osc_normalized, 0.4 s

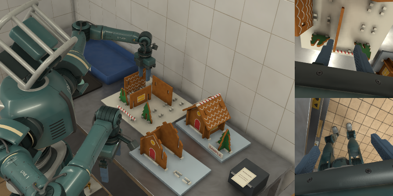R 335 -108 1170, 0 0 -100, 0 -100 0, 110. L 258 592 1054, 0 -1 -100, 82 -57 0, 44. Base. Camera 634 -852 2061, -19 77 -61, 97 26 2

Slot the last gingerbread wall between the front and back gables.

[0.000, 0.000, 0.000, 0.000, 0.000, 0.000, -1.00, -0.067, 0.161, -0.268, 0.004, -0.004, -0.011, 0.20, 0.000, 0.000, 0.000]
